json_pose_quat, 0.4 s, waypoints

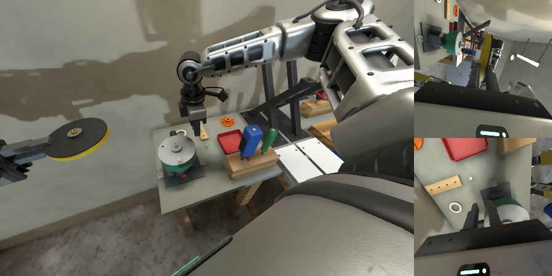R 428 -180 158, 0 -1 -100, -97 25 -1, 21. L 451 170 260, -8 -100 0, 0 0 100, 13. Base. Head -30 48. Camera 108 -39 500, 58 -33 -74, -50 -87 0
{"right": {"position": [0.428, -0.180, 0.158], "rotation": [0.000, 0.611, -0.792, 0.003], "gripper": 0.021}, "left": {"position": [0.451, 0.170, 0.260], "rotation": [0.706, 0.707, -0.027, -0.029], "gripper": 0.013}, "base": [0.000, 0.000, 0.000], "head": [-0.522, 0.836]}

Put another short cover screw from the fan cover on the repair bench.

{"right": {"position": [0.416, -0.145, 0.161], "rotation": [0.002, 0.588, -0.809, 0.000]}, "left": {"position": [0.452, 0.170, 0.261], "rotation": [0.707, 0.706, -0.027, -0.029], "gripper": 0.000}}
